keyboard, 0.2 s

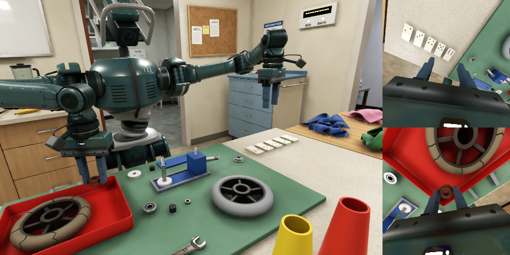R -261 282 474, 0 100 0, -100 0 0, 33. L 273 165 737, 0 100 0, -70 0 -71, 56. Base. Camera 360, -1 31 95, 100 5 0

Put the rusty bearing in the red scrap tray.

R> a1 f17 w2 e1 x33
